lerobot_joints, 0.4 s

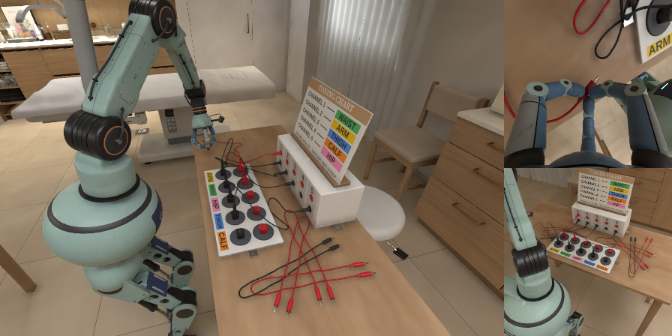R joints -55 37 108 153 -51 40, 262 303 37, 4 -37 -93, -81 -56 19, 8, tips 0 -14 132, 9 5 130, -11 7 131. Torso joints 272. Base. Camera 232 -704 612, 18 80 -57, 97 -24 -2
{"j1.pos": -54.8, "j2.pos": 37.2, "j3.pos": 108.0, "j4.pos": 153.0, "j5.pos": -50.6, "j6.pos": 39.8, "grip.pos": 6, "thumb_x.pos": 0.0, "thumb_y.pos": -13.9, "thumb_z.pos": 131.7, "index_x.pos": 8.7, "index_y.pos": 4.9, "index_z.pos": 130.2, "middle_x.pos": -10.6, "middle_y.pos": 7.3, "middle_z.pos": 131.4, "t1.pos": 272.0, "forward.pos": 0.0, "left.pos": 0.0, "turn_left.pos": 0.0}

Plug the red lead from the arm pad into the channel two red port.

{"j1.pos": -55.8, "j2.pos": 35.7, "j3.pos": 107.0, "j4.pos": 154.4, "j5.pos": -53.3, "j6.pos": 38.9, "grip.pos": 4, "thumb_x.pos": 0.0, "thumb_y.pos": -11.9, "thumb_z.pos": 130.1, "index_x.pos": 8.7, "index_y.pos": 4.9, "index_z.pos": 130.6, "middle_x.pos": -9.6, "middle_y.pos": 4.3, "middle_z.pos": 130.4, "t1.pos": 272.0, "forward.pos": 0.1, "left.pos": 0.0, "turn_left.pos": 0.0}
